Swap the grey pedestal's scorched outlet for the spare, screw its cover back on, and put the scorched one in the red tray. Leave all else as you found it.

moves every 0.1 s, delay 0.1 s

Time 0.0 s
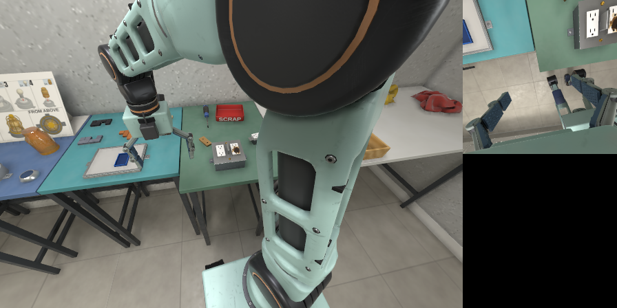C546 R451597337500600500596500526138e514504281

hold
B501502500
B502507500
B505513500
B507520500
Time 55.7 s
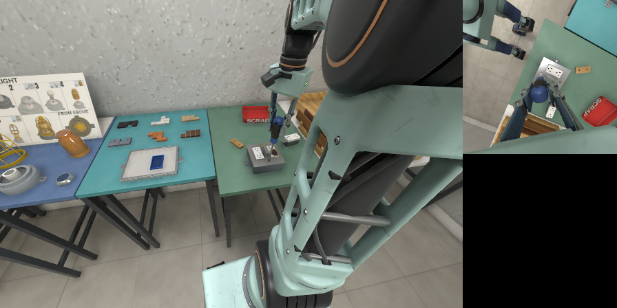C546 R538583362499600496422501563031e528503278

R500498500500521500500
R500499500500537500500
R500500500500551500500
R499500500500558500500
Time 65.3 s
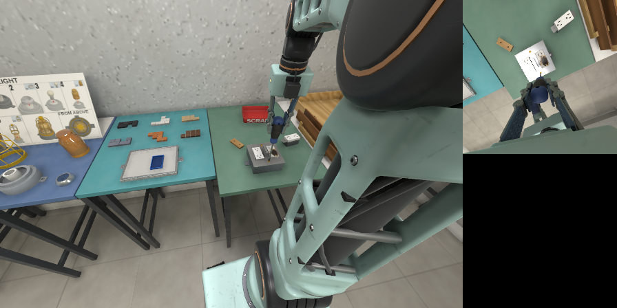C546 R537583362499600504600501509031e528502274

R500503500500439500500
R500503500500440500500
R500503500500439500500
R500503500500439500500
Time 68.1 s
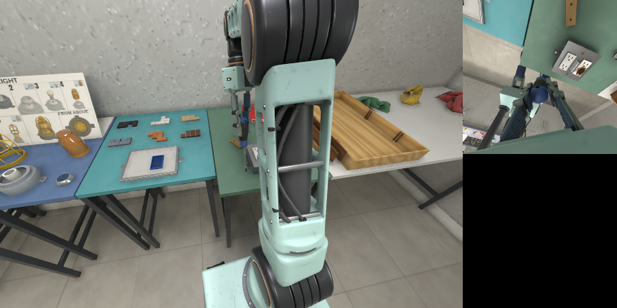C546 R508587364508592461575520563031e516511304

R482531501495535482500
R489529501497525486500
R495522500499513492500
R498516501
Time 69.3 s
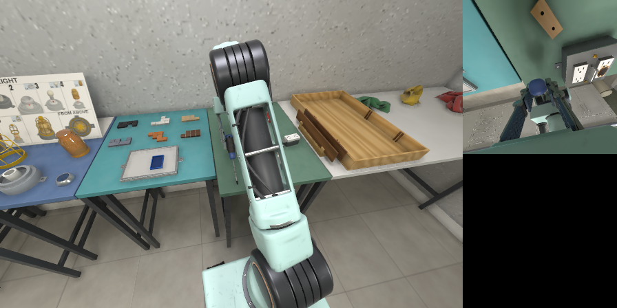C546 R499615377510586451598500520031e504530327

R498523511
R499523509
R499522507
R499521505
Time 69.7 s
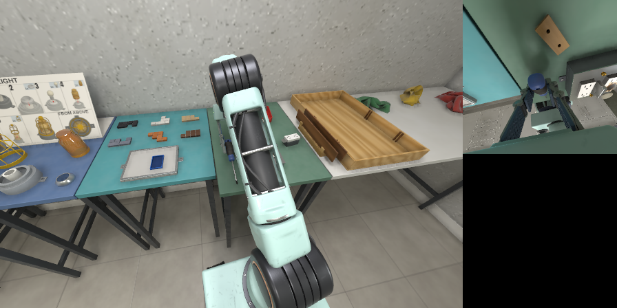C546 R498625382510586451598500520031e503536333

R499517503
R499514502
R499508501
hold
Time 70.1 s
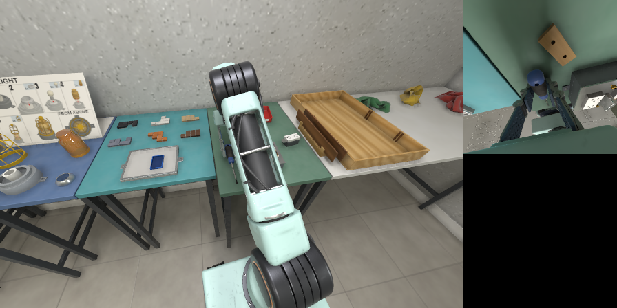C546 R498632383510586451598500520031e502540336

R500501500
hold
R500501500500500500523
hold
hold
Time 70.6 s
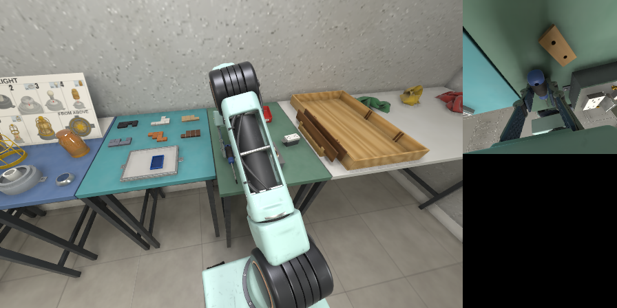C546 R498632383510587451598500520032e502540336

hold
hold
hold
hold
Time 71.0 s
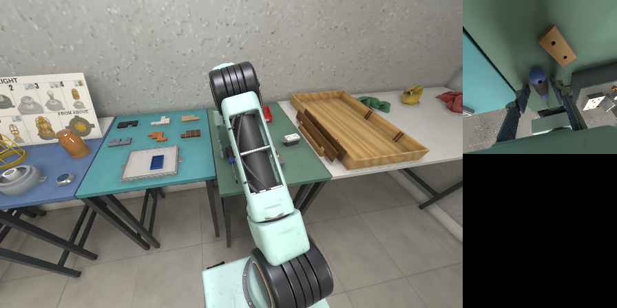C546 R498632383510587451598500520054e502540336

hold
R500496500
R500489500
R500482499
R501477500501500500468
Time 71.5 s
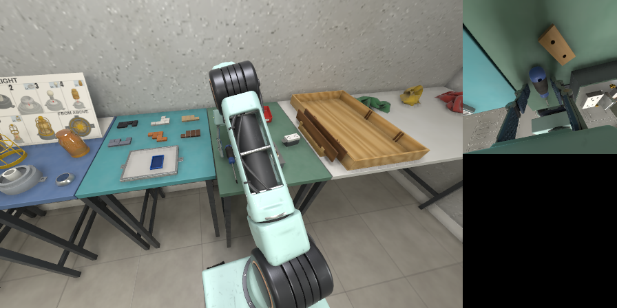C546 R498630383510587451598500520054e502540335

R504471501503500500500
R510469501507500501500
R527472503514501503500
R543478505519501504500
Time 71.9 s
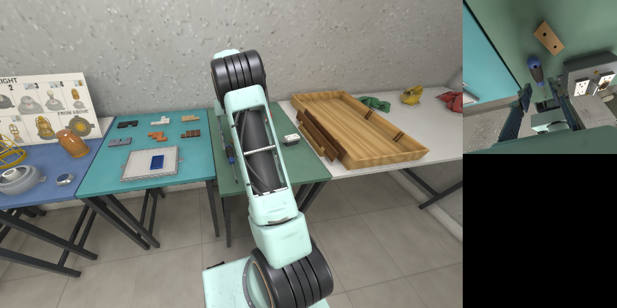C546 R500619383509589456598500520037e505532330

R552488505522501504500
R553498506522501504500
R548504505519501503500
R539506504514500502500
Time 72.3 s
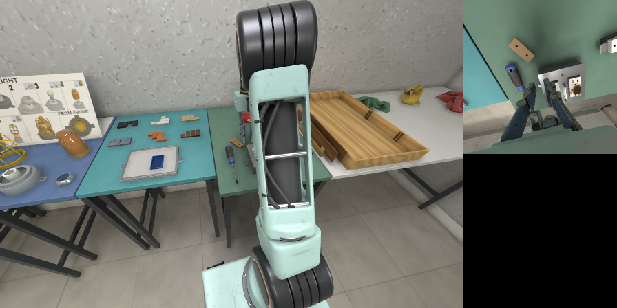C546 R520613386503599485598500518022e516516313

R526505503508500501500
R516503502504500500500
R507502501
R502500500
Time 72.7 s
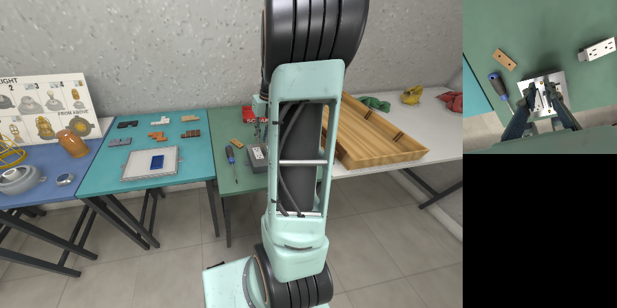C546 R533615387500600500598500518022e521512307

hold
hold
hold
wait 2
R499506500
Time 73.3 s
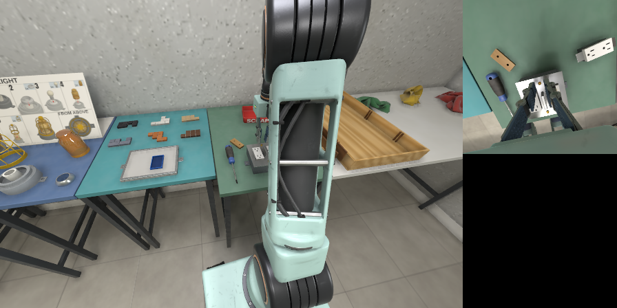C546 R533615387500600500598500518022e521512307

R499511500
R499512500
R500510500
R500507500
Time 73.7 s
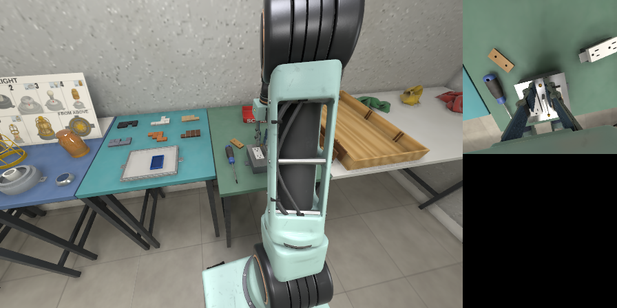C546 R533619387500600500598500518022e521512308

hold
hold
R500500500500500500478
hold
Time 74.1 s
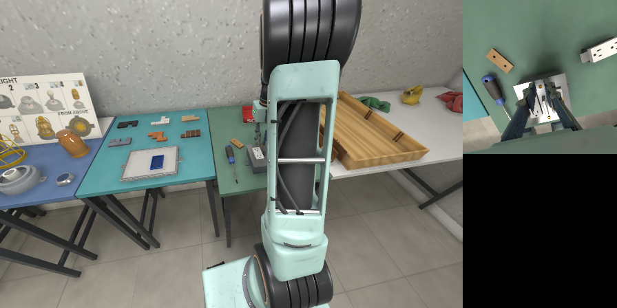C546 R533621387500600500598500518022e521513309

hold
hold
hold
hold
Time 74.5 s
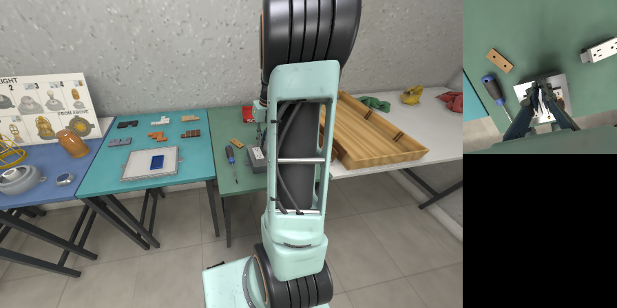C546 R533621387500600500598500518008e521513309

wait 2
R500495500
R500489500
R499484500
R497484502
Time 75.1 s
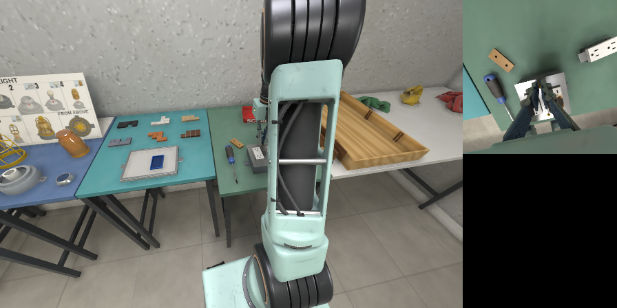C546 R533617387500600500598500518008e521512308

R486490509
R473498517
R463510523500501500500
R460519525
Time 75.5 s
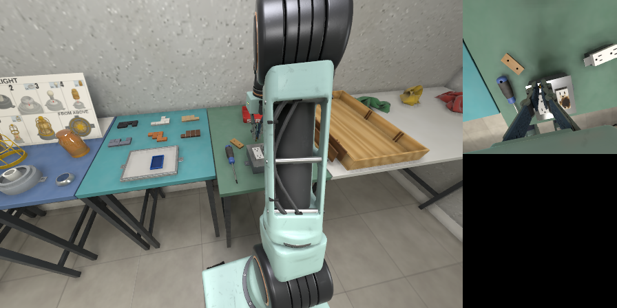C546 R525614392501600500598500518008e519513309

R464522523
R472520518
R483516511
R490511506
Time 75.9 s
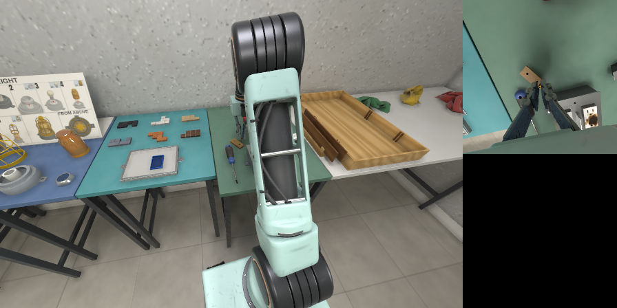C546 R511623401501600500598500517008e513520319

R496505502
hold
hold
R501500500
hold
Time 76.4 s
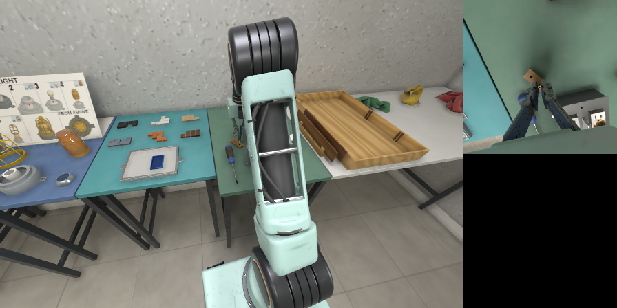C546 R509625402500600500598500517008e512522321

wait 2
R501502496
R501504493
R501505495
R501506499
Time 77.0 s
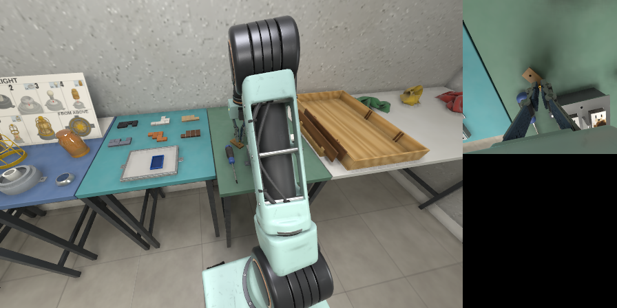C546 R510626400500600500598500517008e512521320

R500505500
hold
hold
hold
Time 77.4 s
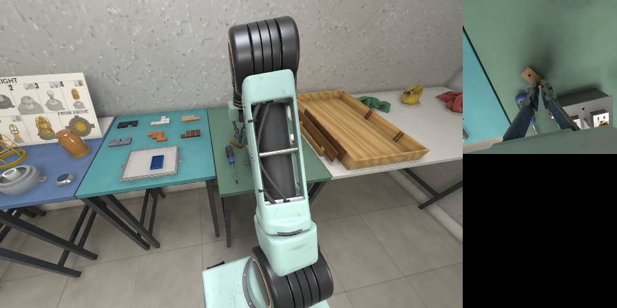C546 R510628400500600500598500517008e512521320

R500503500
R500506500500500500514
hold
hold
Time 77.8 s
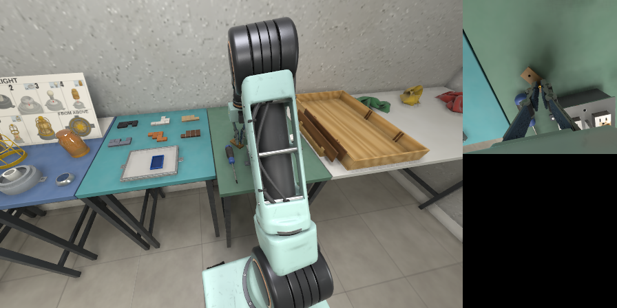C546 R510630400500600500598500517011e512522320

R500500500
hold
hold
hold
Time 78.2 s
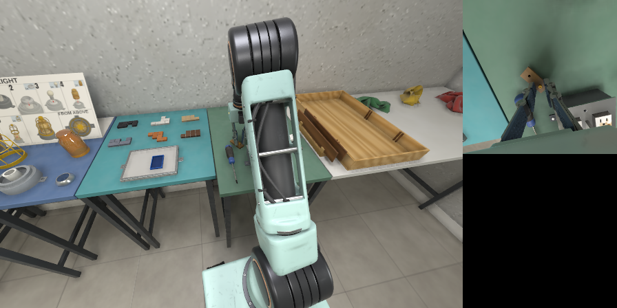C546 R510630400500600500598500517022e512522321

hold
hold
hold
R500494500
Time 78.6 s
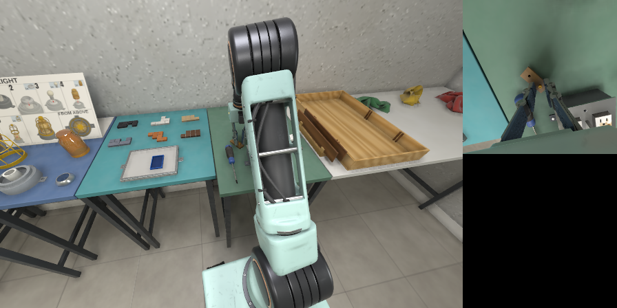C546 R510630400500600500598500517022e512522321

R501487499
R503477496
R507469491
R516466479
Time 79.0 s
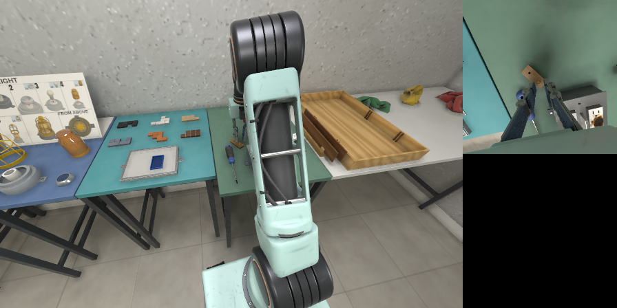C546 R511622398500600500598500517022e513520318

R525468467
R530475458
R532483455
R534492454
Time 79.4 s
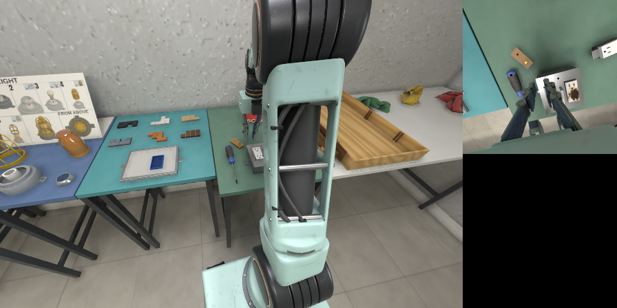C546 R521610384500600501598500517022e518510304

R534499454
R528507460
R522514469
R513516482
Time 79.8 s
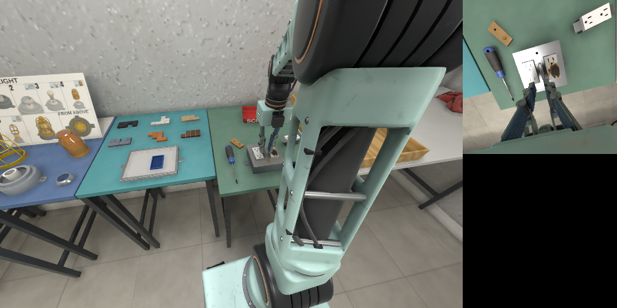C546 R535611366500600501598500517022e525504287

R506513493
R502507498
hold
hold
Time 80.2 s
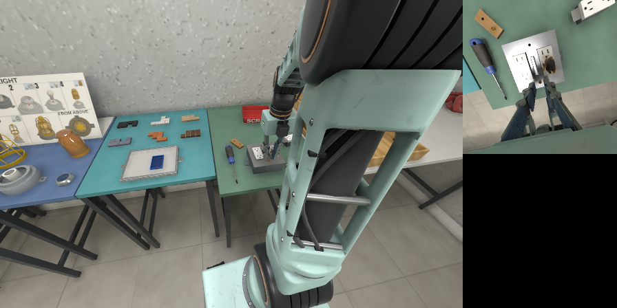C546 R537615362500600500598500517022e526504286

R500500500
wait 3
R500505500
R501510500
R501513500
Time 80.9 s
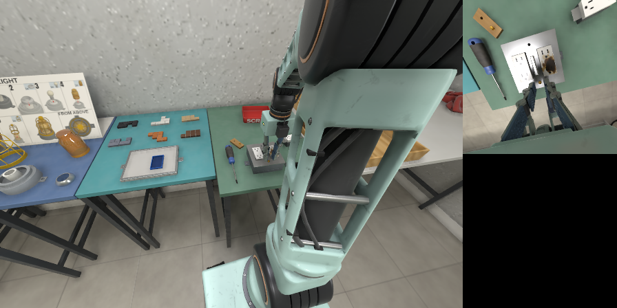C546 R537617362500600500598500517022e525504286

R500511500
R499506500
hold
R500500500
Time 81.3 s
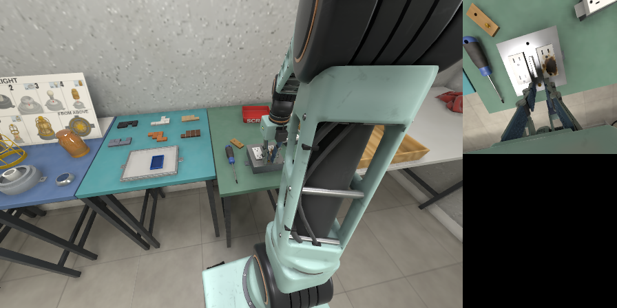C546 R538621362500600500598500517022e525505289

R500500500500500500478
hold
hold
hold
hold
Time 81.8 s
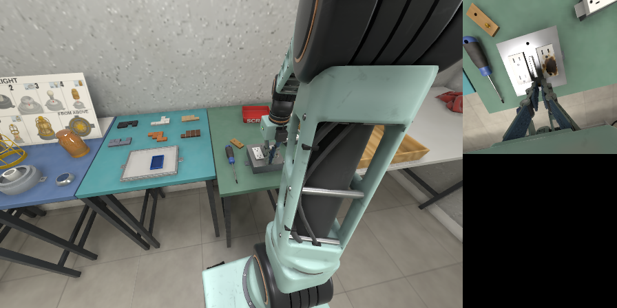C546 R538621362500600500598500517008e525505289

hold
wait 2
R500495500
R500489500
R499483501
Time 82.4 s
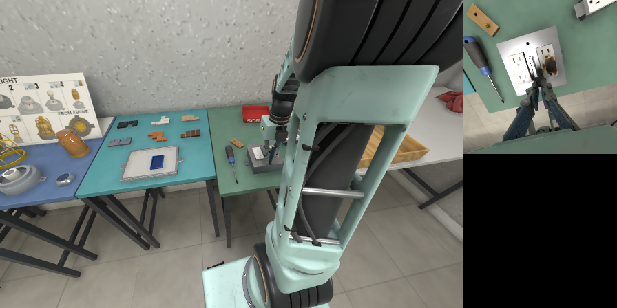C546 R538620362500600500598500517008e525505288

R497480504
R489481516
R479484529
R470493540
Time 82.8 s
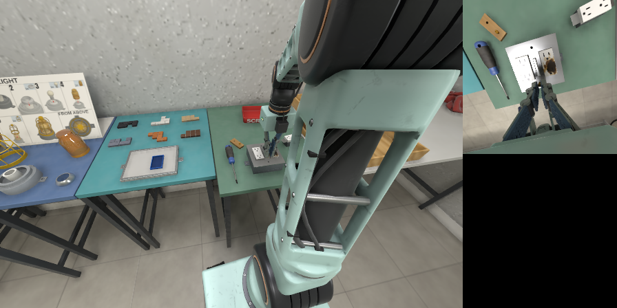C546 R535612365500600500598500517008e525504287

R466500545
R464507547
R464511547e480520541
R465516547
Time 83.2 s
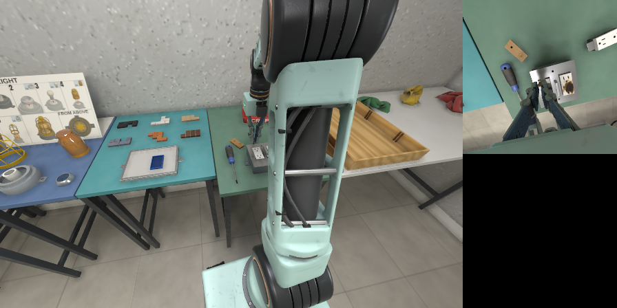C546 R521611383501600499598500517008e519510302

R467520544
R473523537
R479524529
R487521518
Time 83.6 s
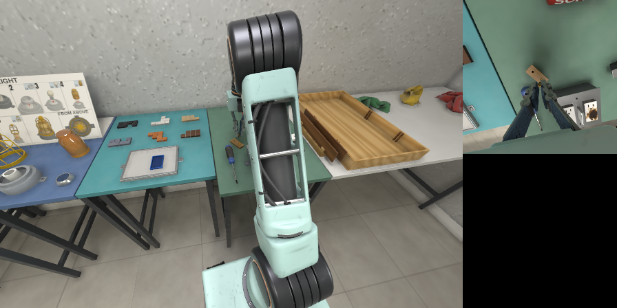C546 R507619402501600499598500517008e511521319

R495515508
R499507502
hold
hold
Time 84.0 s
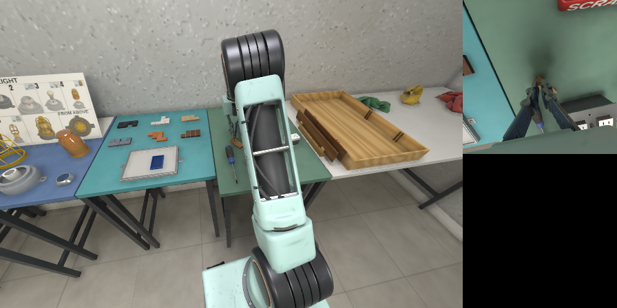C546 R504626407500600500598500517008e509526325

hold
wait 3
R501502497
R501504494
R500505496
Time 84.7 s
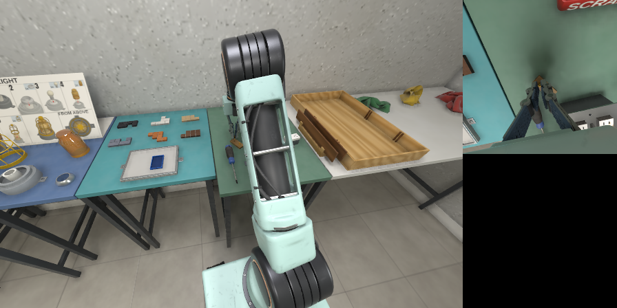C546 R504626406500600500598500517008e509525324

R500506499
R500505500
hold
hold
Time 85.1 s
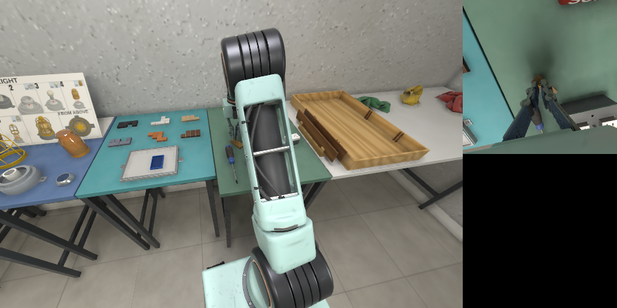C546 R504628405500600500598500517008e509525324

hold
R500503500
R500506500500500500514
hold
hold
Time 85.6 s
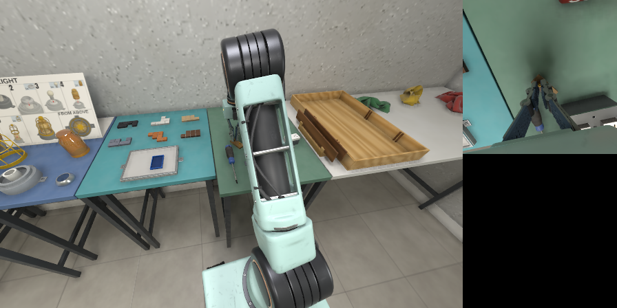C546 R504629405500600500598500517008e509526325

R500500500
hold
hold
hold
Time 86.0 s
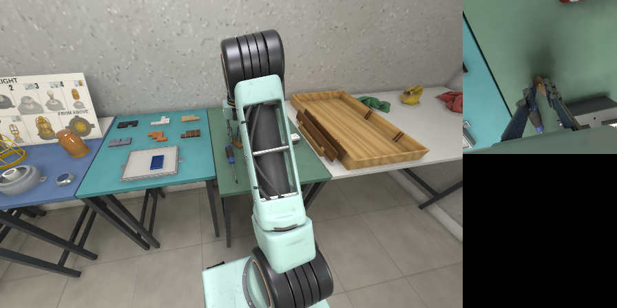C546 R504630405500600500598500517022e509526325

hold
hold
R500493500
R502486498500500500503
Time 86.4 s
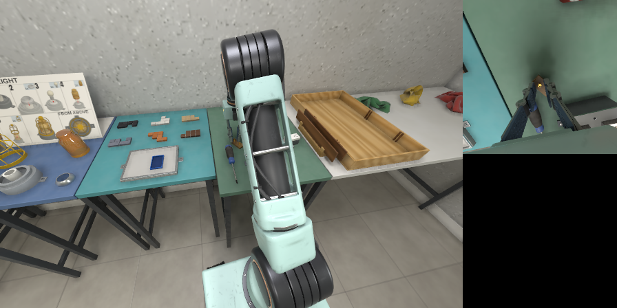C546 R504630405500600500598500517022e509526325

R511480489
R523476478
R533474467
R539474461
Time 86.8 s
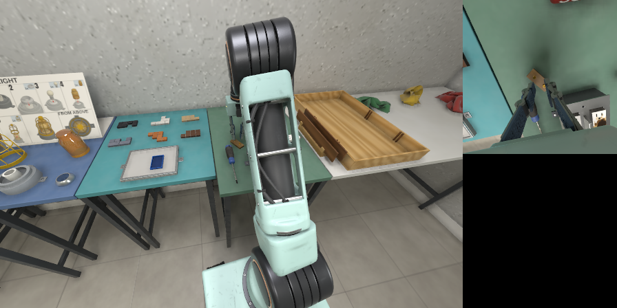C546 R509622400500600500598500517025e512520319

R542477458
R543480458
R539486462
R532494468
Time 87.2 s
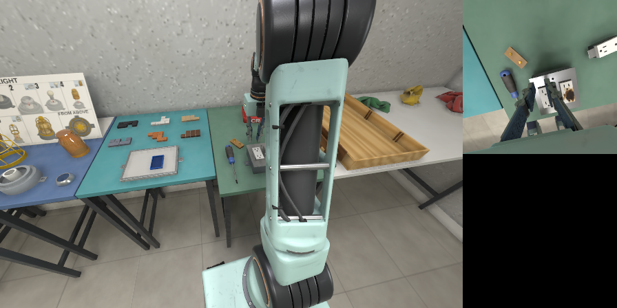C546 R526612383500600501598500517025e520509302

R519506481
R508516492
R502518499
R500515500500499500475
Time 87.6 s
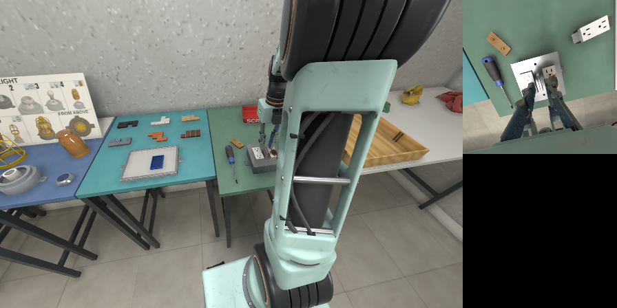C546 R536613374500600500598500517025e524507295

R499508500
R500503500500500500500
R500500500
hold
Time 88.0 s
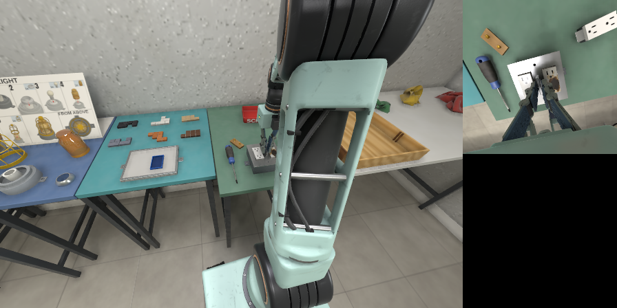C546 R536618374500600500598500518008e523507297

hold
hold
hold
R500493500
R500486502
